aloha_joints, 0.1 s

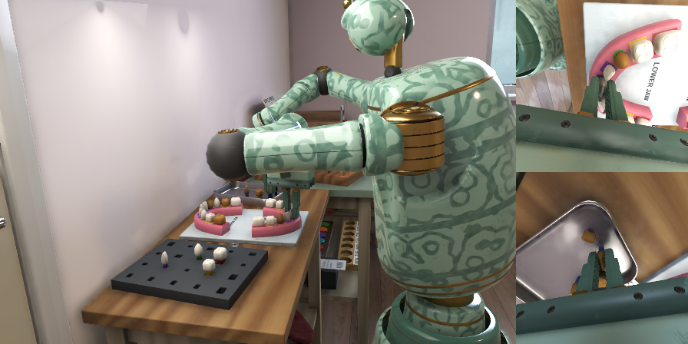R joints 127 50 -124 117 118 -81 29, 477 -239 41, 1 -1 -100, -84 54 -1, 11. L joints 103 11 -92 118 120 -108 40, 370 -13 51, 0 0 -100, 98 -21 0, 11. Torso joints 189. Base. Camera 191 987 432, 25 -93 -26, -97 -24 -5
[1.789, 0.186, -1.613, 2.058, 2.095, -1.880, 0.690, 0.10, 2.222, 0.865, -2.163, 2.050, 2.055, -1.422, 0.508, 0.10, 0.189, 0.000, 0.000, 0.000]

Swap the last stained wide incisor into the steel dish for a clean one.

[1.786, 0.190, -1.615, 2.060, 2.095, -1.876, 0.687, 0.00, 2.223, 0.865, -2.163, 2.050, 2.055, -1.421, 0.509, 0.00, 0.188, 0.000, 0.000, 0.000]
